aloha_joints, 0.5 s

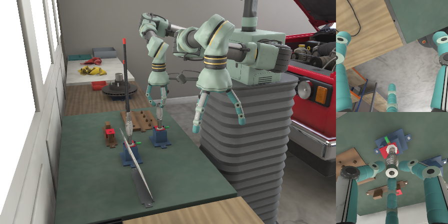R joints 108 20 -111 112 -103 84 -151, 429 -54 190, 0 0 -100, 84 55 0, 29, tips 0 -23 146, 20 11 146, -19 11 147. L joints 100 -11 79 97 -56 -127 48, 444 443 303, 0 0 -100, 0 -100 0, 142, tips 0 82 147, 71 -41 147, -71 -41 147. Torso joints 447. Base. Camera 840 1120 617, -34 -87 -35, -93 36 0
[1.740, -0.198, 1.372, 1.691, -0.974, -2.224, 0.831, 1.00, 0.000, 0.082, 0.147, 0.071, -0.041, 0.147, -0.071, -0.041, 0.147, 1.893, 0.353, -1.931, 1.953, -1.799, 1.470, -2.636, 0.21, 0.000, -0.023, 0.146, 0.020, 0.011, 0.146, -0.019, 0.011, 0.147, 0.447, 0.000, 0.000, 0.000]

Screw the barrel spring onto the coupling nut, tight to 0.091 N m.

[1.740, -0.198, 1.372, 1.691, -0.974, -2.224, 0.832, 1.00, 0.000, 0.082, 0.147, 0.071, -0.041, 0.147, -0.071, -0.041, 0.147, 1.895, 0.351, -1.938, 1.954, -1.796, 1.464, -2.726, 0.21, 0.000, -0.023, 0.146, 0.020, 0.011, 0.147, -0.019, 0.011, 0.146, 0.447, 0.000, 0.000, 0.000]
